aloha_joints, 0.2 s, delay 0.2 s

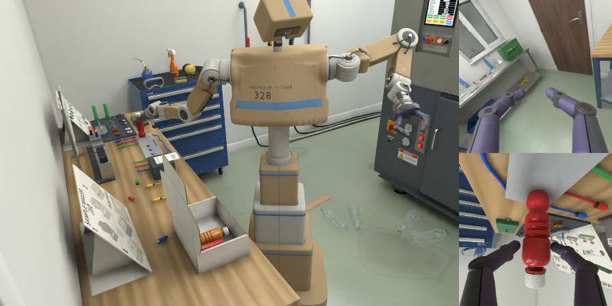R joints -23 28 126 54 3 -32 -86, -354 -826 109, -51 -68 -53, 80 -60 0, 49, tips 0 -33 146, 0 32 146. L joints 62 127 -114 144 30 -9 131, 310 476 323, 96 -1 -29, -14 -89 -43, 32, tips 0 25 146, 0 -24 147. Torso joints 630. Base. Camera 1524 20 865, -88 -15 -45, -13 99 -7
[1.084, 2.214, -1.992, 2.515, 0.527, -0.165, 2.284, 0.25, 0.000, 0.025, 0.146, 0.000, -0.024, 0.147, -0.400, 0.495, 2.196, 0.938, 0.057, -0.554, -1.498, 0.38, 0.000, -0.033, 0.146, 0.000, 0.032, 0.146, 0.630, 0.000, 0.000, 0.000]

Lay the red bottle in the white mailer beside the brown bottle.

[1.084, 2.214, -1.992, 2.516, 0.527, -0.165, 2.284, 0.26, 0.000, 0.025, 0.146, 0.000, -0.024, 0.147, -0.400, 0.494, 2.196, 0.940, 0.057, -0.556, -1.498, 0.22, 0.000, -0.027, 0.146, 0.000, 0.024, 0.145, 0.630, 0.000, 0.000, 0.000]
